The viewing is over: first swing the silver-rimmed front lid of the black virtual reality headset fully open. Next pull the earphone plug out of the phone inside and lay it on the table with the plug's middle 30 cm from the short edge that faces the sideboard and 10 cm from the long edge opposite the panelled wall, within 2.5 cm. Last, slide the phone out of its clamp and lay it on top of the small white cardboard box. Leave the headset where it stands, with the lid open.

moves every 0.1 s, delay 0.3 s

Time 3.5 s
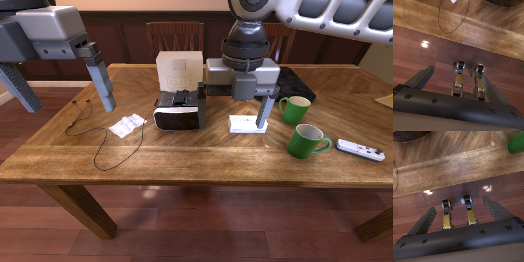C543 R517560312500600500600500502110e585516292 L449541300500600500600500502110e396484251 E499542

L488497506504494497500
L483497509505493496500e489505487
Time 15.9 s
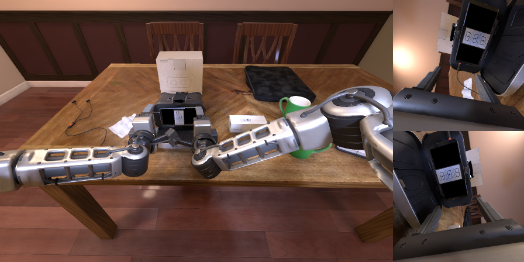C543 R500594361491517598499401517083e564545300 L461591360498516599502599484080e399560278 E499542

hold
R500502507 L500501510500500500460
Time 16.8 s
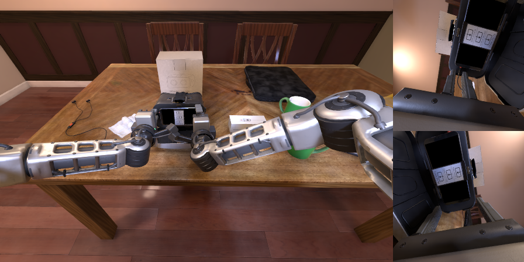C543 R499596369491516598499401516083e562547300 L460592370498517599500599483015e403559282 E499542

hold
hold
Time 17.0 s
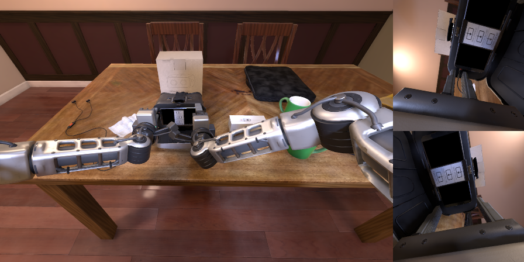C543 R499597371491516598499401516083e562547300 L460592371498517599500599483015e403559282 E499542

R500500501
hold
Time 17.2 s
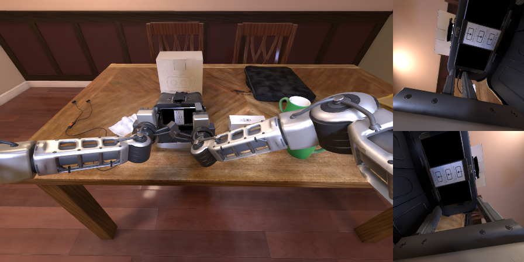C543 R499597372491516598499401516083e561548300 L460592371498517599501599483015e403559282 E499542

R500500501500500500460 L500500500500500500485
R500500501500500500460
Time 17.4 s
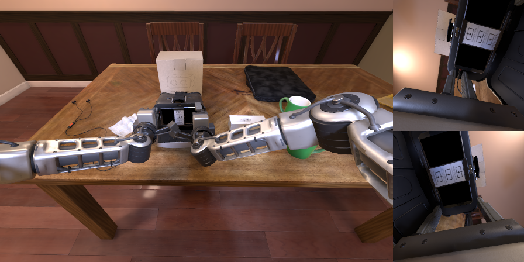C543 R499597373491517598499401517083e561548300 L460592371498517599501599483015e403559282 E499542

R500500501500500500460
R500500500500500500490
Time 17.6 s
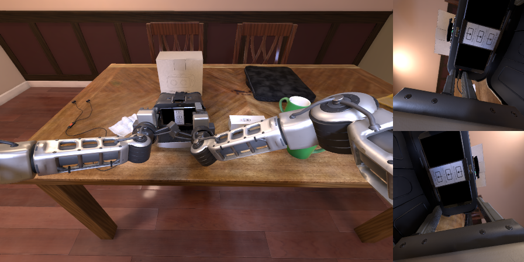C543 R499597373491517598499401517083e561548300 L460592371498517599501599483009e403559282 E499542

R500500500500500500490
R500500500500500500490
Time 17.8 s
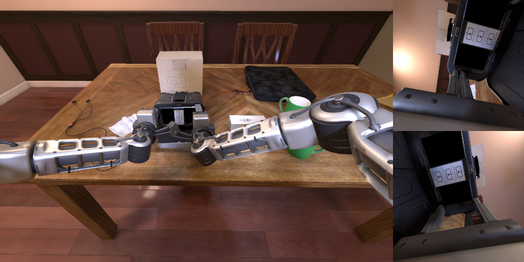C543 R499597373491517598499401517069e561548300 L460592371498517599501599483004e403559282 E499542

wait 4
L496500500
L491500499
L486500498
R502500501 L483500499
R505500502 L480499500
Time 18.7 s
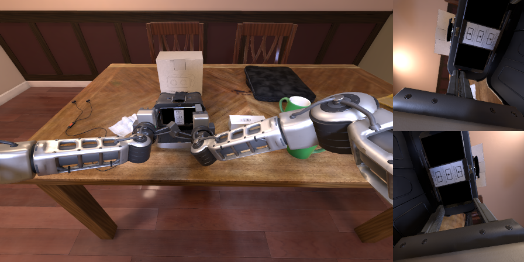C543 R499597373491517598499401517069e561548300 L460592371499517599501599483004e402559281 E499542

L476499500
L474499501
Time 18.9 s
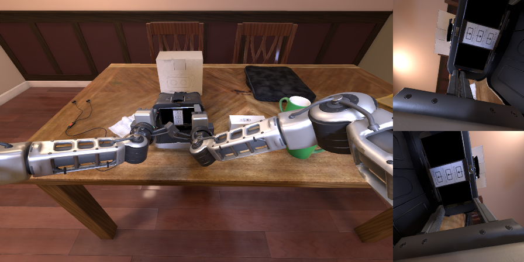C543 R498597372490517598499401517069e560548300 L459592370501517599501599483004e400558280 E499542

L473500502
L474500502501494501500
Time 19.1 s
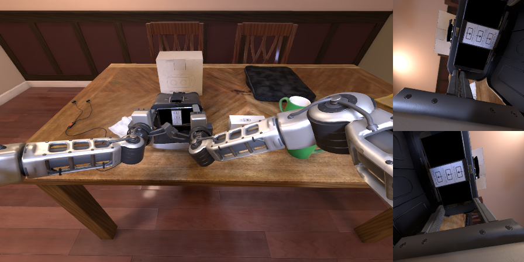C543 R497597372489517598498401517069e560548300 L458592370502517598501598483004e399558279 E499542

hold
hold
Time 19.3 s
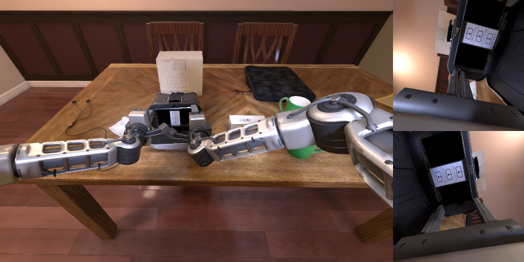C543 R495597372487517598498401517069e560548300 L456592370503517598501598482004e398558278 E499542

hold
L475499503500492501500
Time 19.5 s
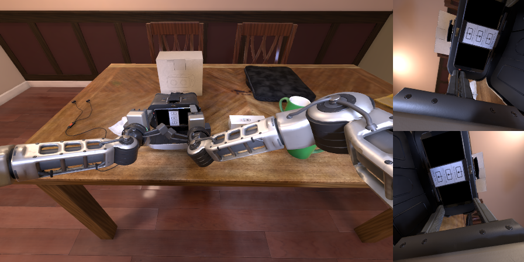C543 R494597371486517598498401517069e560548300 L455592369504517598501598483004e397558277 E499542

L471499503500491501500
L468499503501490502500
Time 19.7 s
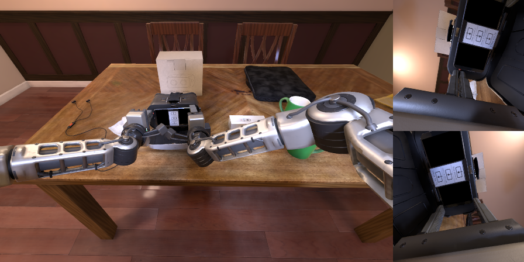C543 R494597371486517598498401517069e560548300 L455592369504517598501599483004e397558277 E499542

L466499503501489502500
L465499503501489502500
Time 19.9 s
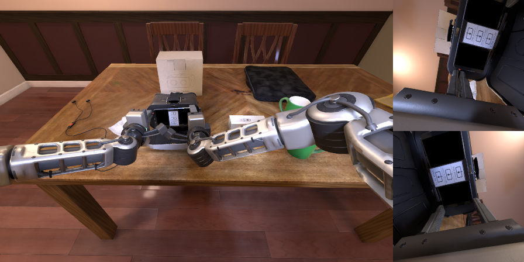C543 R494597371486517598498401517069e560548300 L455592369504518598502598482004e397558277 E499542

L466499503
L494501499500498500500
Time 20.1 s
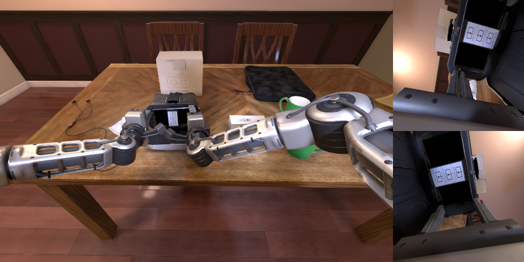C543 R493597371485517597498401517069e560548300 L454592369503517598502598482004e396558277 E499542

hold
L500500500
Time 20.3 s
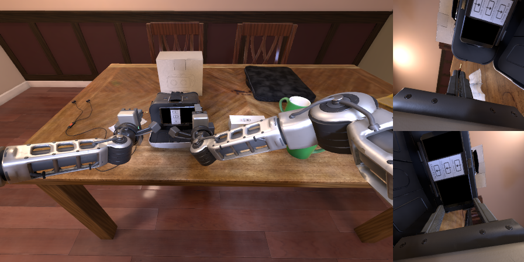C543 R499597373491517598499401517069e561548300 L445592370494517598502599483004e394557275 E499542

hold
hold
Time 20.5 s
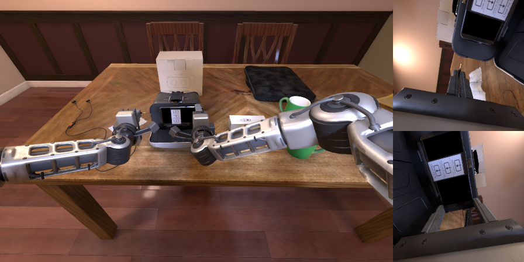C543 R499597373491517598499401517069e561548300 L444592370493517598502599483004e394557275 E499542

hold
hold
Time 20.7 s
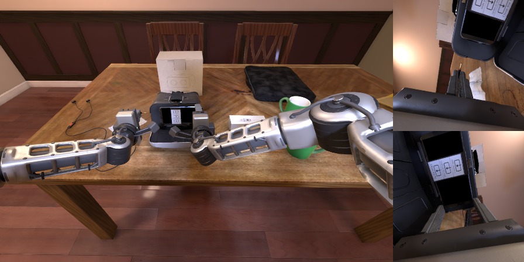C543 R499597373491517598499401517069e561548300 L445592370493517598502599483004e394558275 E499542

hold
hold
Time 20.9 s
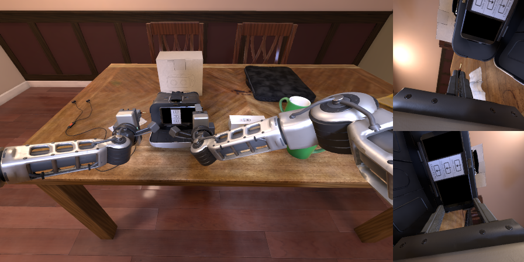C543 R499597373491517598499401517069e561548300 L445592370493517598502599483004e394558275 E499542

L497501498497498498500
R500500500500500500500 L494503496494496496500
L491504494491493494500e497493500
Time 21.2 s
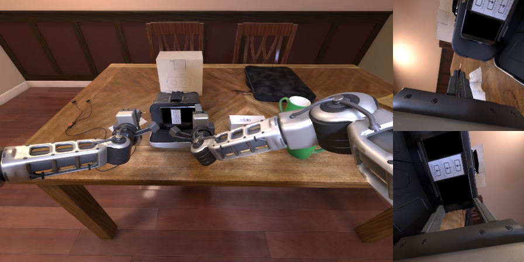C543 R499597373491517598499401517069e561548300 L445592370493517598502599483004e394558275 E499542

L489505492489492492500e496491500
Re500497500 L488505491488491491500
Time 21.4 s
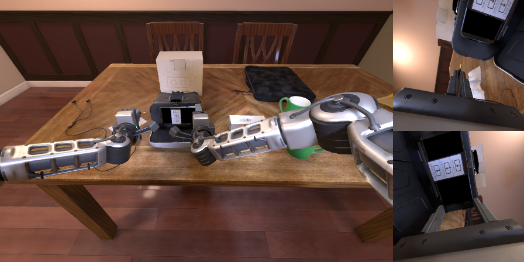C543 R499597373491517598499401517069e561548300 L444593369491520598504598480004e394557275 E499542

L488505490487491491500
L488506490487491491500
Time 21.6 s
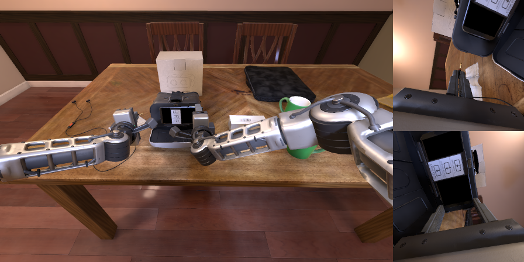C543 R499597373491517598499401517069e561548300 L441594367486530594513595472004e393555275 E499542

L489506490487491491500
L489505490487491491500
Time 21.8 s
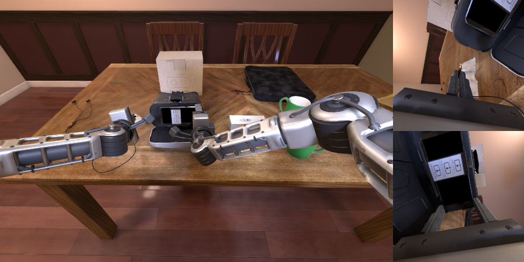C543 R499597373491517598499401517069e561548300 L439595365483537591520592466004e392554275 E499542

L489505490487491491500
L488506490487491492500
